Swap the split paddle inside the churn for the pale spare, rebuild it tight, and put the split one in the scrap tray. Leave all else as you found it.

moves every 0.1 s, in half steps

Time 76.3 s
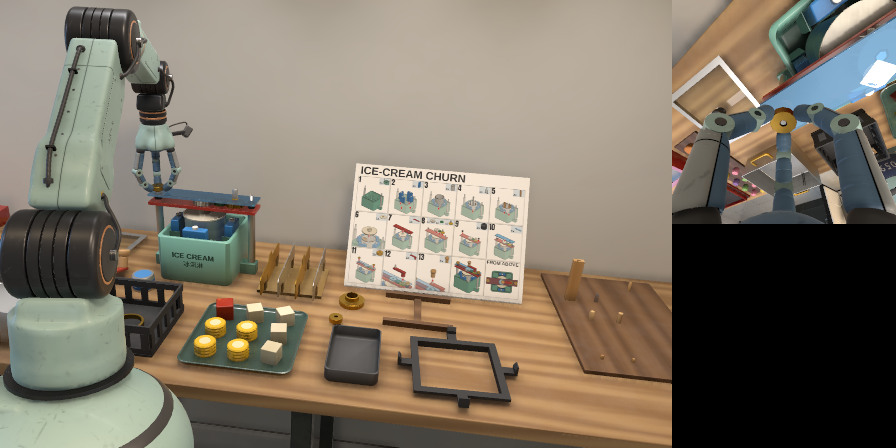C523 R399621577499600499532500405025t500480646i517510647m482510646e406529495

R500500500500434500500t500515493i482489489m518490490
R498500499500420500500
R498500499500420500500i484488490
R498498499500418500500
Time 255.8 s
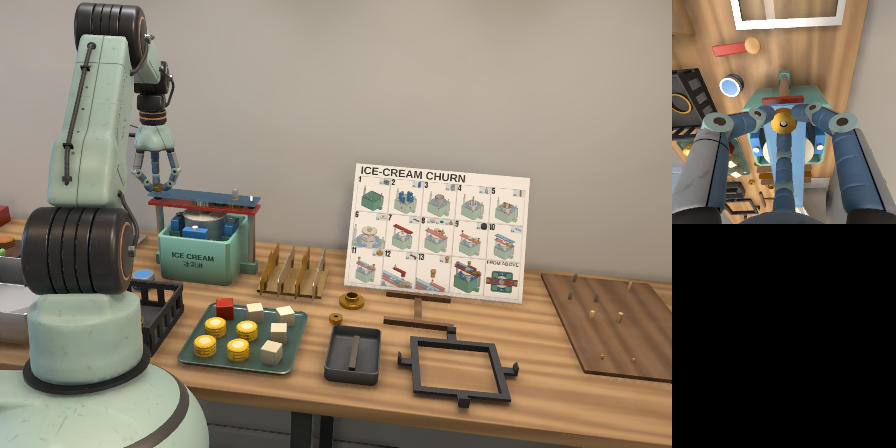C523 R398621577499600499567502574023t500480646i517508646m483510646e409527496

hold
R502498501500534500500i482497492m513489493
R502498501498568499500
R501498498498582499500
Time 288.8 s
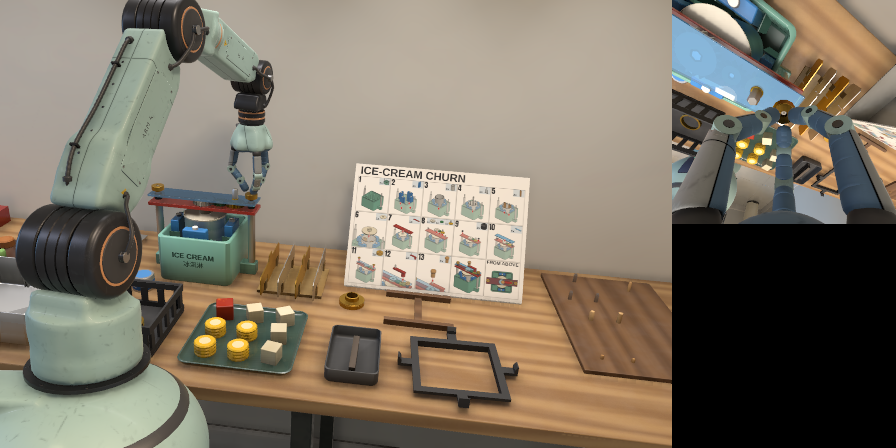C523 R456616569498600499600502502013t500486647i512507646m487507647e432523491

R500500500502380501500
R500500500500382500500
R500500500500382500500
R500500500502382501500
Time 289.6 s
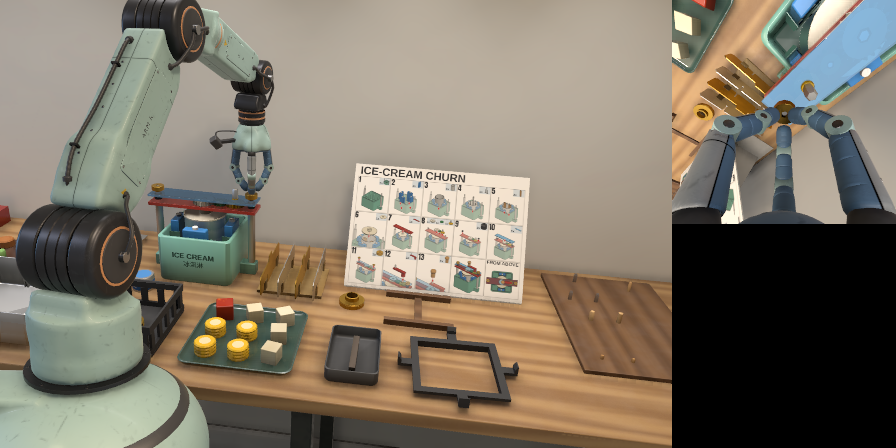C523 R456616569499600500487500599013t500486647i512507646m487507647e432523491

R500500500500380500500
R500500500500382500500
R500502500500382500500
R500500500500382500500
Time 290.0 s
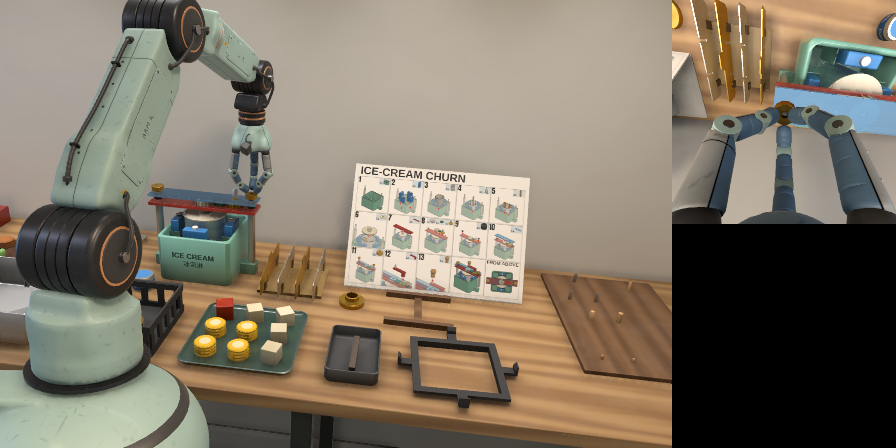C523 R456616569498600499409499541013t500486647i512507646m487507647e432523491

R500500500500382500500
R500500500502382501500
R500500500502382501500
R500500500503382500500
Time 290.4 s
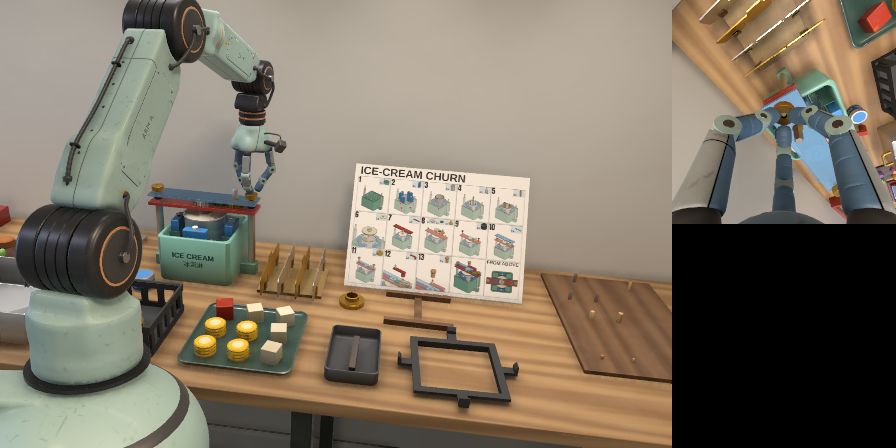C523 R456616569498600499411498454013t500486647i512507646m487507647e433523491

R500500500501382498500
R500502500500398500500
R500512500500446500500
R500516500500504500500
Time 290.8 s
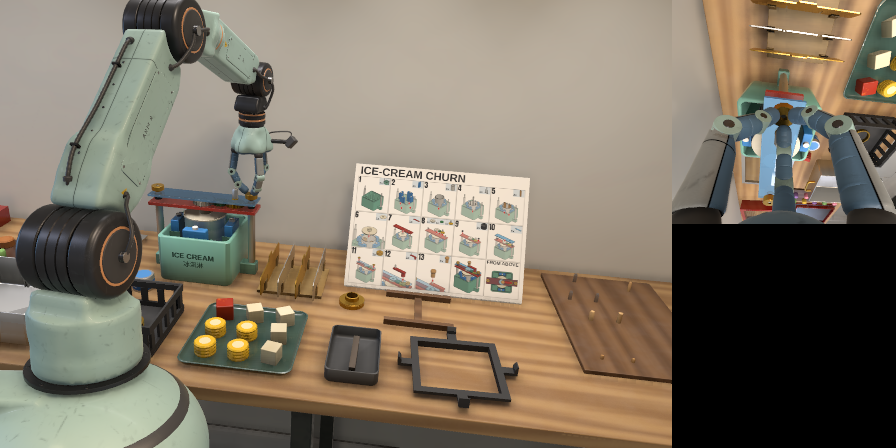C523 R456617569499600499449499414012t500486647i512507646m488507646e433523491

R500510500500562500500
R500510500500604500500i500501501
R502508501498620499500i500502501
R502508501497622500500
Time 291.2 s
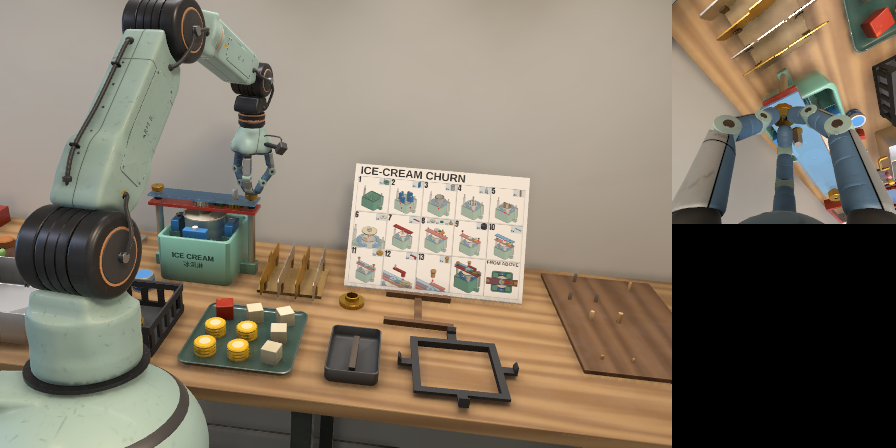C523 R456617569499600499404498470012t500486647i513506646m489508646e433523491

R502510501500622500500i500503501m498499501
R500510500500622500500
R500510503497620500500
R500508503497622500500
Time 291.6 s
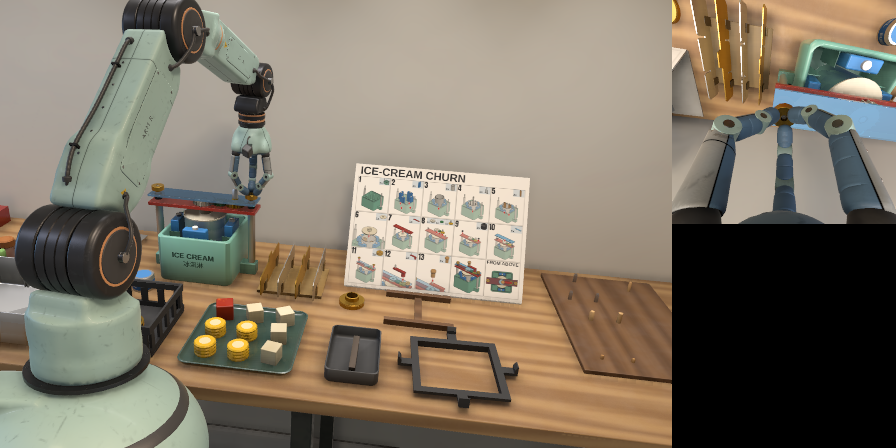C523 R456617569498600500412499547012t500486647i513506646m489508646e433523491

R502508501498622499500i500503502m497499502
R502508501498622499500
R502510501498620499500i499504502m496499502
R502510501500622500500
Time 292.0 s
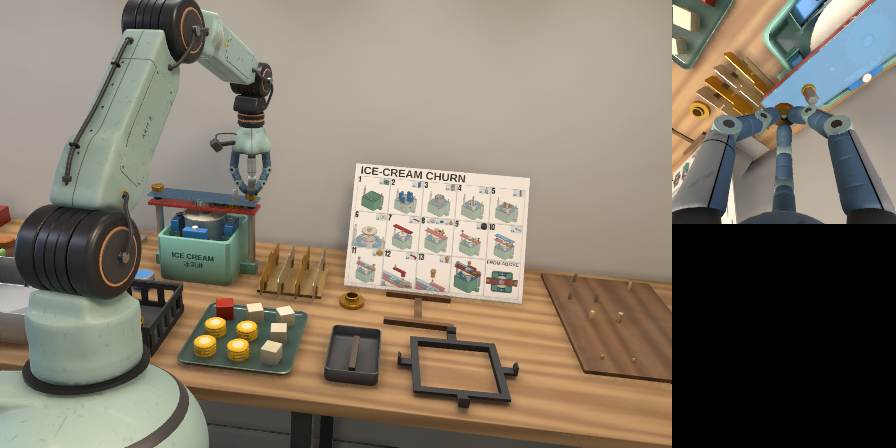C523 R455617569499600500493500600011t500486647i512506647m489507646e432523491

R503510500500620500500
R503510500497622500500m496500501
R503510500497620500500
R503510500497622500500i500504501m496501501
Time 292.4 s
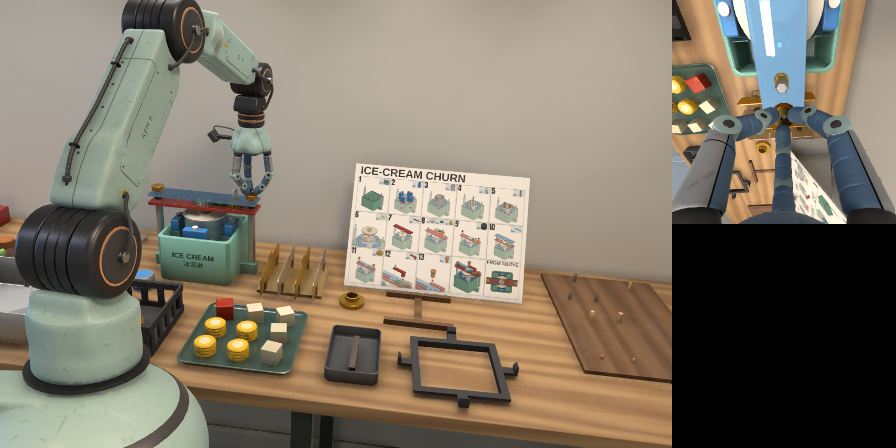C523 R455617569498600500566501575012t500486647i512506647m488506647e432523491

R504510498497622500500i500505501
R504510498498622499500
R504510498498622499500m497502502
R501510498497622500500m497503502
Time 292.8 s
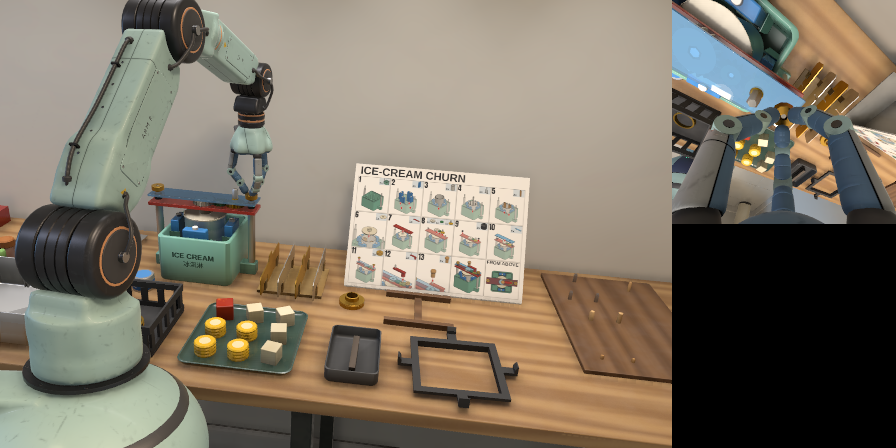C523 R456617569499600500599501484012t500486647i512506646m487505646e432523491

R501510498497622500500i501505501
R501510498499622502500m497504502
R501510498499620502500i501506501
R501510498497620500500m497504502
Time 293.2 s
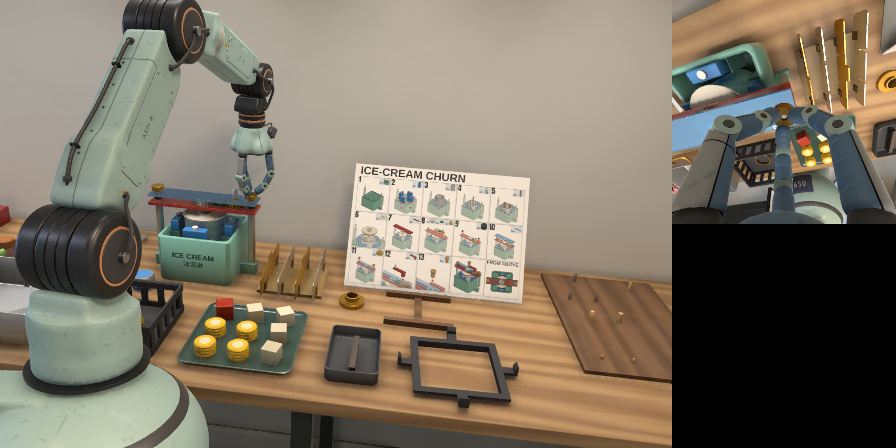C523 R456617569498600500549501413012t500486647i512507646m487506646e433523491

R501510498498622499500
R500506497498602499500m497503502
R500498497500556500500i502503502
R500492500m496502502
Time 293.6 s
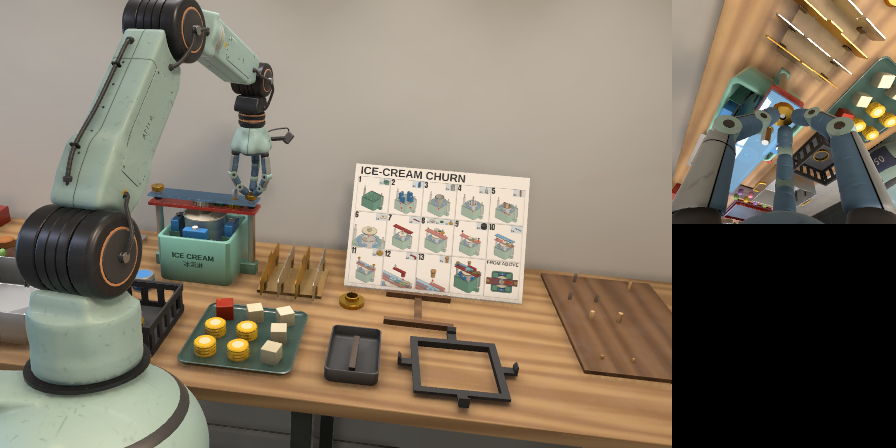C523 R456617569499600500493500400016t500486647i513511647m486509648e433523491

R500492500i501498501
Ri500496499m501499499
Ri499496499m502498499
hold
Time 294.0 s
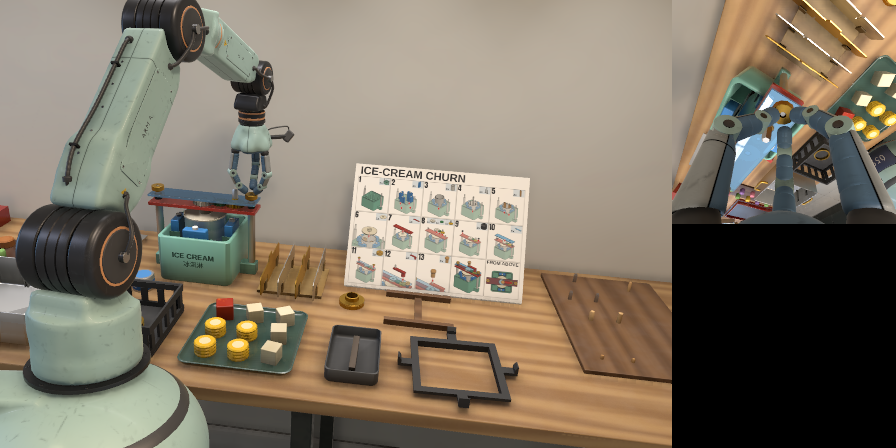C523 R456616569499600500492500400014t500486647i513508647m486509647e432522491

R500500500500482500500
R500500500500436500500
R500500500500398500500
R500502500500386500500
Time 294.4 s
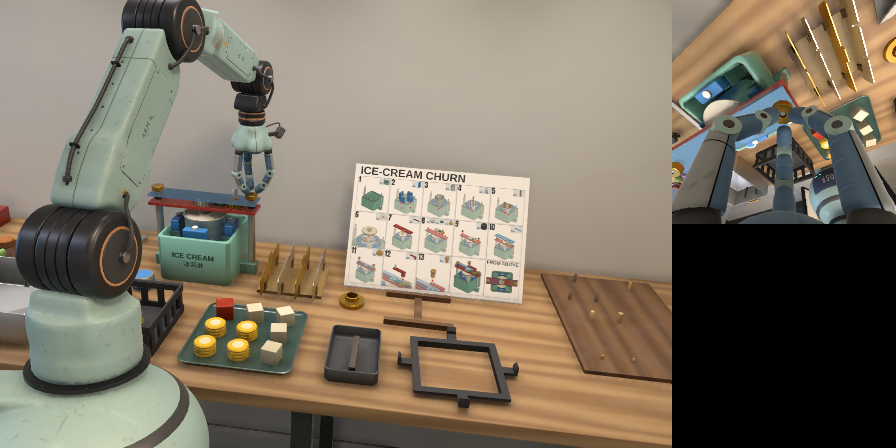C523 R456616569499600500545500411013t500486647i512507647m487508647e432523491

R500500500500382500500
R500500500502380501500
R500500500502380501500
R500500500500382500500
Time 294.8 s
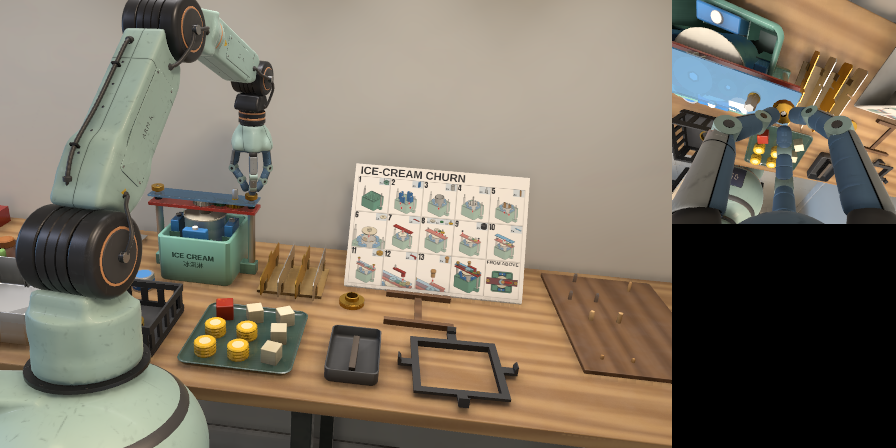C523 R456616569498600500598501480013t500486647i512507647m487508647e433523491

R500500500500382500500
R500500500502382501500
R500500500502382501500
R500500500500382500500
